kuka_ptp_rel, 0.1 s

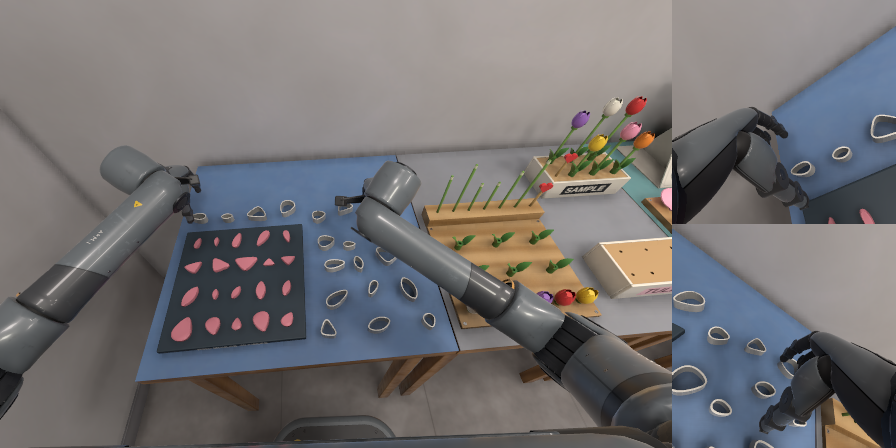R joints 26 30 -43 106 9 -81 57, 579 -99 70, 0 0 -100, 100 -6 0, 56, tips 17 -5 124, 28 92 126, 6 44 75, -13 40 67. L joints 19 49 -24 99 28 -65 42, 628 339 75, 1 0 -100, -98 -18 -1, 56, tips 17 5 124, 28 -92 126, 6 -44 75, -13 -41 67. Torso joints 670. Base. Head -2 52. Camera 125 -2 618, 61 -2 -79, -3 -100 0

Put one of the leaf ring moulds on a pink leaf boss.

R: PTP_REL {A1 -0.41, A2 0.00, A3 -0.23, A4 -0.32, A5 -0.39, A6 0.65, A7 0.16}
R: GRIP(43.7)
R: SET_thumb({thumb_x 0.0, thumb_y 3.5, thumb_z 0.4})
R: SET_index({index_x -0.6, index_y -3.8, index_z 0.5})
L: PTP_REL {A1 -0.21, A2 -0.39, A3 -0.17, A4 -0.53, A5 -0.36, A6 0.58, A7 0.25}
L: GRIP(43.4)
L: SET_thumb({thumb_x 0.1, thumb_y -3.5, thumb_z 0.4})
L: SET_index({index_x -0.6, index_y 3.8, index_z 0.5})
